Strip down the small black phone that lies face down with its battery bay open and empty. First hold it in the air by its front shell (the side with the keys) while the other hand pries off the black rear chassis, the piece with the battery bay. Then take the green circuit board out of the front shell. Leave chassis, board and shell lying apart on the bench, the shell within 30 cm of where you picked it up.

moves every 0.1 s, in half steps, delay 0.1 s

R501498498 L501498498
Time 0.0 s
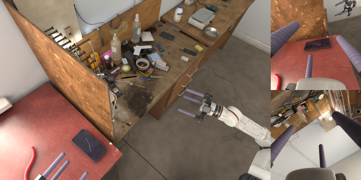C557 R572700365410507544460528413116e710746314 L449681280551510585585508448116e486664157

R501494498 L502494499
R502486499e499486502 L502486499e499490504
R502474499e500474500 L502474499e497476503
R501462498e500462500 L501462496e497464503
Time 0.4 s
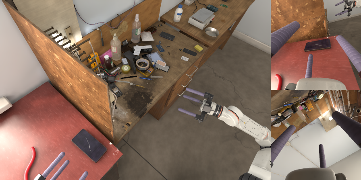C557 R572698365410507544460528413116e710744315 L449679280551510585585508448116e486663157

R501454498e499454502 L501456496e499458504
R501446498e498450506 L501446498e501456504
R502448499e498452506 L502448499e499458504
R502454499e499456502 L502454499e499460504
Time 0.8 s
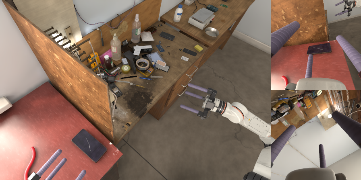C557 R572687365410507543460528413116e710735315 L449668280551510585585508448116e486654157

R501458498e499458502 L501458498e499462504
R501458498e499458502 L501456498e499462504
R501460498e500460500 L501460498e497462503
R501456498e499456502 L502456499e499460504
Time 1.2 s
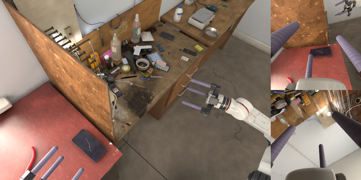C557 R572678365410507544460528413116e710726315 L449659280551510585585508448116e486645157

R502458499e499458502 L502458499e499460504
R502460499e500458500 L501458498e499462504
R501456498e499456502 L501458498e497462503
R501454496e499454502 L501456498e499460504
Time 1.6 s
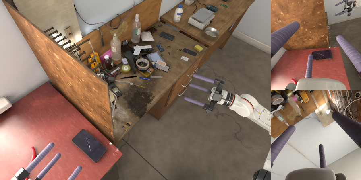C557 R572669365410507543460528413116e710717315 L449650280551510585585508448116e486636157

R501456496e499456502 L501458496e499460504
R502460499e499458502 L503458497e499460504
R502460499e499460502 L502460499e499462504
R501464498e500462500 L502464499e497464503
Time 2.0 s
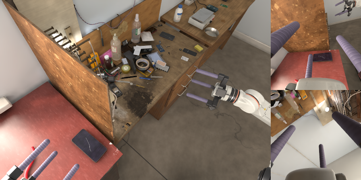C557 R572660365410507544460528413116e710708315 L449641280551510585585508448116e486627156

R501472498e501464496 L501472498e495466503
R501482498e501478496 L501482498e497478503
hold
hold
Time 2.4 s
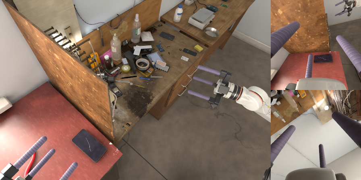C557 R572656365410507544460528413116e710701314 L449636280551510585585508448116e486620156

hold
hold
R497520518500506492500 L507494498
R493546542500514484495 L513492499502502499500
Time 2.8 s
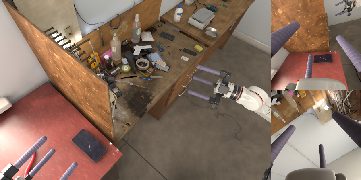C557 R572656366411508544460529413116e710701314 L449636280551510585585508448116e486620156

R487560561504518478500 L514490502504504499500
R484562572509522475494 L516488502504504499500
R479556575515522475500 L518486503504504499500
R475542574521518477497 L522484502504504499497
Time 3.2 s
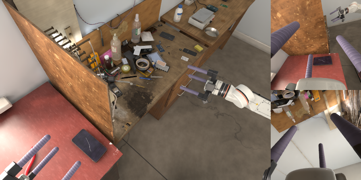C557 R568669380420520557454540421107e709693320 L452635281553507584584509446116e486620156

R469526566527512478500 L524484503504506499500
R461514558532508482497 L526482503504506499496
R452504545533502486500 L526484505505506497500
R445496533535496487497 L526482503505506497500
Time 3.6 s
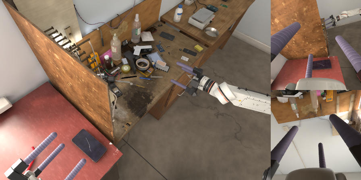C557 R560675395428518567456562435101e702680329 L457631282557504582582510443112e486619156

R440492521534490489500 L526484503505506497500
R439490512532488488500 L528482504507506498500
R436490505532486488500 L528482504507506498497
R435492497530484490496 L527482501505506497500
